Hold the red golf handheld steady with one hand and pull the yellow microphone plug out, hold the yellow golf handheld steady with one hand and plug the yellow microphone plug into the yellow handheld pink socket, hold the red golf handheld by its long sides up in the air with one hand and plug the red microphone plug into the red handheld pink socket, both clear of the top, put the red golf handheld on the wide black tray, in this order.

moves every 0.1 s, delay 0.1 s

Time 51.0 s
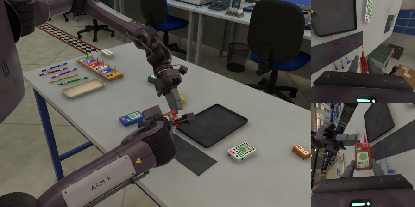C532 R509624423508554584543574448049e447598316 L521620441530562428529422445027e429544504

R503502500495489486500 L486487511518517484500
R504502500495487484500 L489493504520519482507
R505503499494488483500 L491496500520520481500
R504503500494488483500 L492497498519521481517
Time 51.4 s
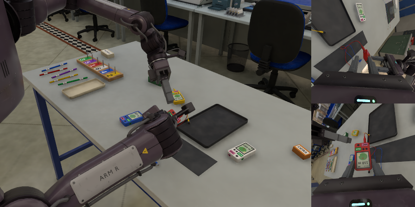C532 R511626423507560580570554453049e452593316 L516617444529575441486442420027e425542505

R503503500494487483500e510488505 L492497498518521482500
R504502500494487482500 L494497498516522482521
R505502500494487482500 L495497498515524482500
R505503500494486482500 L495496498513525483510
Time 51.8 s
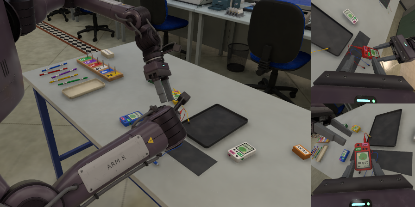C532 R513627424508564576588532464049e456588317 L514616444532580448450468419053e423542506

R505503500493486482500 L497495499511526483500
R504502500494487483500 L497495499510528483507
R504502501494488483500 L498495500509529485500
R504502500494488483500 L499496500508529486500
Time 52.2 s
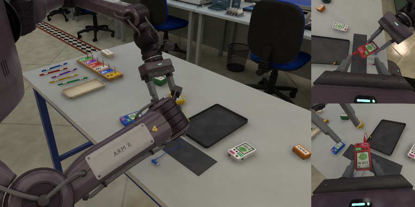C532 R516629424511570571599501484049e460583318 L513614444529580448414498450070e423542506

R505502500494487483500 L500497498507529486500
R505502499495488485500 L500501496507528487500
R503501500496490487500 L501505494506525488500
R502500499497493490500 L503510491504520491500
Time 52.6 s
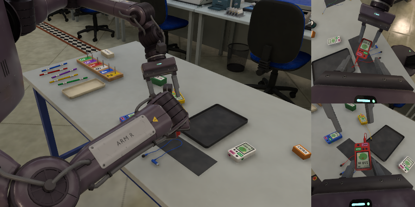C532 R518630425515572567598479502049e462579318 L514615442523580445403519488070e427542505

R500499499 L503515488503513494500
L502514488502507497500
R499499499500500500500 L501507493
hold
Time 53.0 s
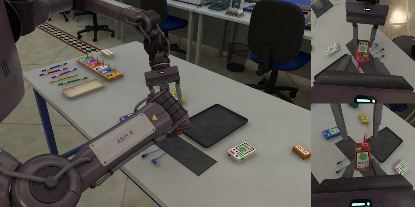C532 R519630425515573567597476503049e463578318 L516620439520581445403523498070e433544503

hold
hold
hold
L498498499
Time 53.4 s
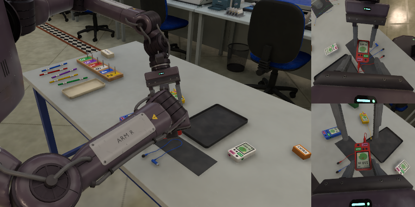C532 R519630425515573567597476503049e463578318 L515620439520581445403523498070e433544503

hold
hold
hold
hold
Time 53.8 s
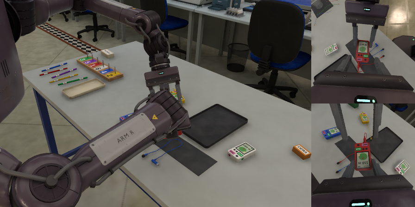C532 R519630425515573567597476503049e463578318 L515620439520581445403523498070e432543503

hold
L502507494500500499500
R498499499 L504515489499500499492
L505519487499500499500
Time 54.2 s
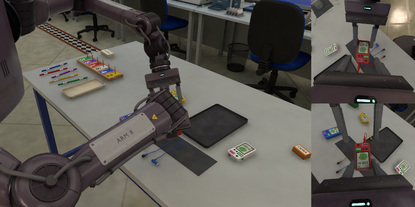C532 R518630425515573567597476503049e463578318 L517624436521580444403524497070e435544503

L505517488
L502512490
L501508493
L500504496
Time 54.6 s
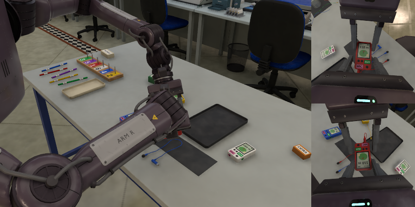C532 R518630425515573567597476503049e463578318 L518630433521580444403524497062e439547501

L499500498
hold
L499498499500500500460
L499499499500500500460
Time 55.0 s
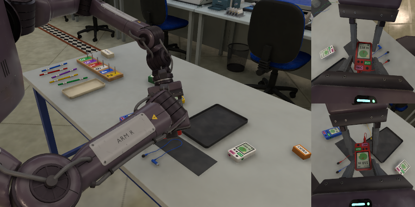C532 R519630425515573567597476503049e463578318 L518630432521580444403524497050e439547501

L500499499500500500460
L499499499500500500490
L499498500500500499490
L499498499500500499490
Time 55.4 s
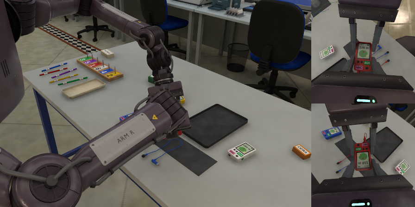C532 R519630425516573567597476503049e463578318 L518630432521580444403524497050e439547501

L499499499
hold
hold
hold
hold
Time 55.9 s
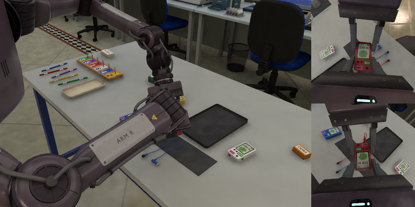C532 R519630425516573567597476503049e463578318 L518630432521580444403524497050e439547501

hold
R498499499500499500521
hold
hold
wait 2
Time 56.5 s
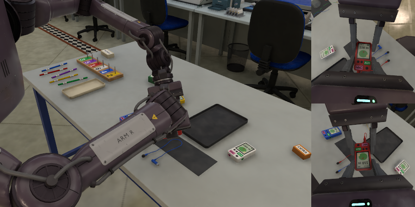C532 R518630425515573567597476504066e463578318 L519630432522580444403524497050e439547501

hold
R499497498
R497490491
R496481483
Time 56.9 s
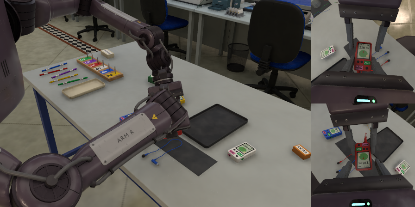C532 R518629424515573567597476504070e463578316 L519630432522580444403524497050e439547501

R494470475 L501499500500497500500
R491462470 L505499501500494501500
R492463472 L512500505500486501500
R494469479 L519502508500477501500
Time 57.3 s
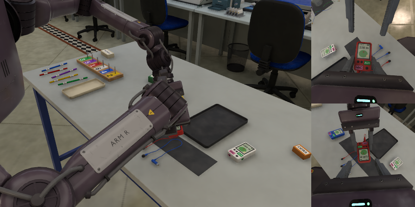C532 R516614412516573567597476503070e463574305 L522630433527580446404523487050e439547501

R496481488 L524503511500472502500
R498491495 L527503513500469502500
R498497498 L527504514499467501500
L525504515498467501500
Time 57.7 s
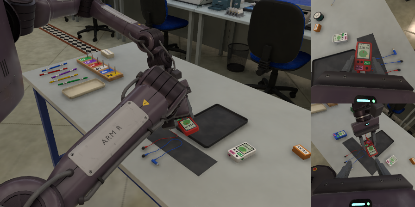C532 R515609409515573567597476504070e463573302 L533633439546581463419520445050e440549500

L523504516497468501500
R499499499 L522504517495468500500
L519503519494468499500
L517500520494468499500e511502494
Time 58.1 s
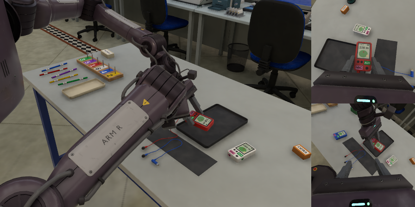C532 R515609409515573567597476504070e463572302 L542635446557580480450515415050e443551498

L516498521494468499500
L516499520493468499500
L513509520493469500500
L511519519494472500500
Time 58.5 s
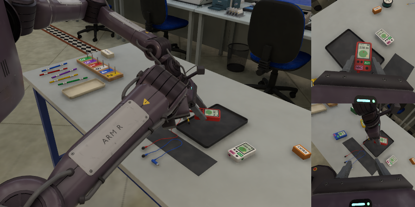C532 R515609409515573567597476504070e463572302 L551637457562578504502504400050e449553495

L508523512496481499500
L503523505499491499500
L499513501500497500500
hold
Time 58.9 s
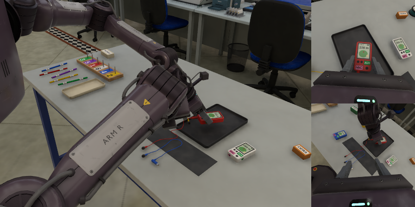C532 R515609409515573567597476504070e463572302 L553646460561579513520500402050e453558491

hold
hold
hold
L499500500
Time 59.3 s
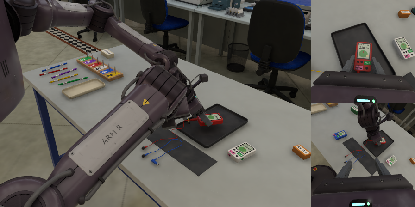C532 R515609409515573567597476504070e463572302 L553646460560579513520500402050e453558491

L499507499
L499514499
L499514499
L499509499
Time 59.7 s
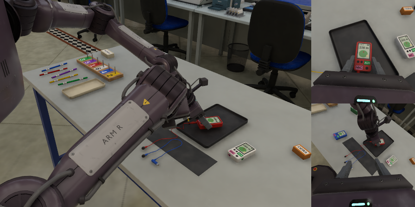C532 R515609409515573567597476504070e463572302 L553651461560579513520500402050e454560490

L498504499
hold
hold
hold
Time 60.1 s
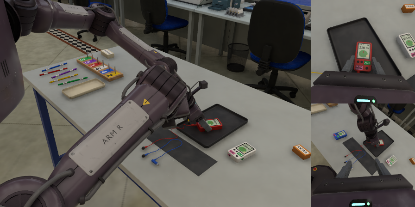C532 R515609409515573567597476504070e463572302 L553652460561579513520500402050e454561490

L499499500500500500514
hold
hold
hold
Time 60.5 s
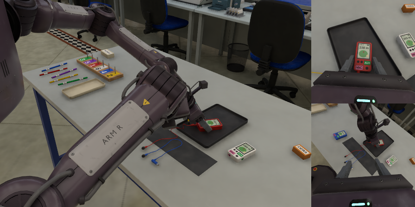C532 R515609409515573567597476504070e463572302 L553652461560579513520500402064e454561490

L497497499
L492487498
L485473496
L478459494
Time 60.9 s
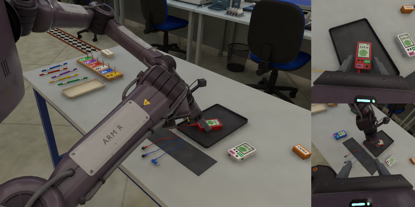C532 R515609409515573567597476504070e463572302 L550647460560579513520500402064e451558492

L474448494
L474443494
L477445495
L483456496
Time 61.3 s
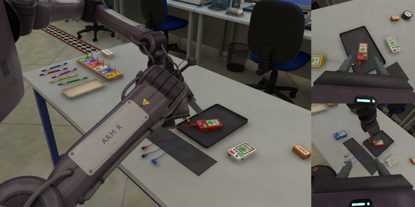C532 R515609409515573567597476504070e463572302 L538621458561578513520500402064e442550499

L488469497
L494484498
L498494499
hold
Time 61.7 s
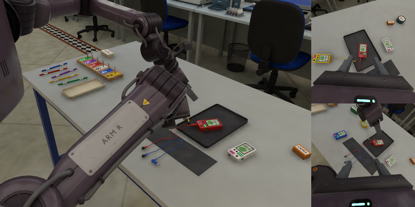C532 R515609409515573567597476504070e463572302 L536616457561579513520500402064e440548500

hold
L498499499
hold
hold
hold
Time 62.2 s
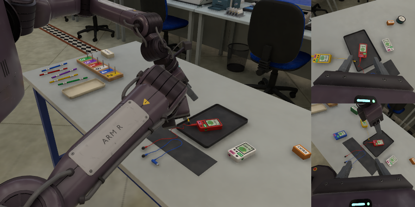C532 R515609409515573567597476504070e463572302 L536616457561579513520500402064e440547500

hold
hold
hold
hold
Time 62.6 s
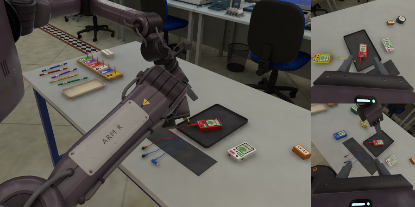C532 R515609409515573567597476504070e463572302 L536616457560579513520500402064e440548500

hold
hold
hold
hold
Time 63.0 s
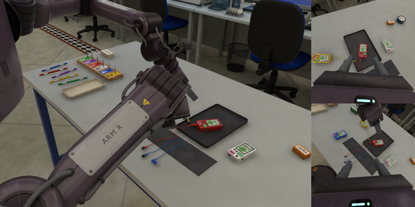C532 R515609409515573567597476504070e463572302 L536616457560579513520500402064e440548500

done
